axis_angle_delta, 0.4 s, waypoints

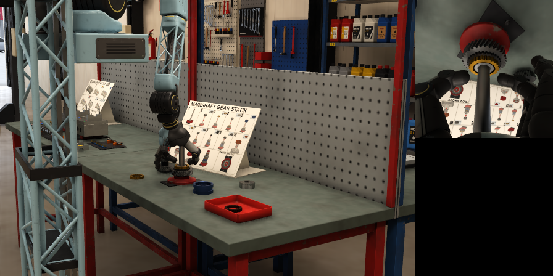R 456 325 78, 37 31 -88, -64 77 0, 48, tips 0 -37 159, 30 95 176, 0 34 160, -30 100 175. Camera -356 -1657 544, 41 89 -17, 91 -42 1

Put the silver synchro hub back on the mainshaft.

position: 0.0 0.0 8.0; gripper: 6.2; thumb: 0.0 -0.6 1.0; index: 0.0 2.7 -1.6; middle: 0.0 0.8 1.1; ring: 0.0 2.1 -1.3
